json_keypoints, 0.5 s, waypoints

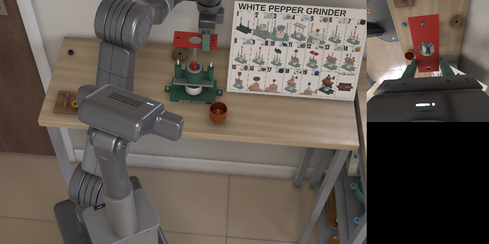R 380 -450 247, 0 0 -100, 87 -49 0, 57. Base. Camera -630 86 1372, 54 -25 -80, -41 -91 1
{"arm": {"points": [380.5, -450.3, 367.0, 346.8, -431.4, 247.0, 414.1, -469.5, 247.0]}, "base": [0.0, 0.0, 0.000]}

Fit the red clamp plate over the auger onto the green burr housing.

{"arm": {"points": [380.0, -450.3, 316.7, 350.5, -434.0, 196.8, 409.4, -466.7, 196.7]}}
